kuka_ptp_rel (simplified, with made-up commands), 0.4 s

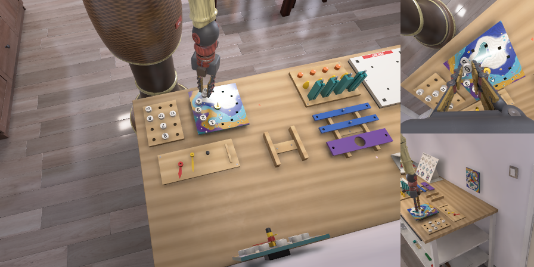R joints 32 26 47 96 -4 10 63, 412 -243 85, 0 -2 -100, 100 -1 0, 24. Torso joints 414. Base. Camera 617 -806 884, -18 41 -89, 94 34 -3

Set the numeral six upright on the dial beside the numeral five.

PTP_REL {A1 -3.81, A2 2.31, A3 0.68, A4 -1.95, A5 1.36, A6 -0.56, A7 3.80}
GRIP(13.9)
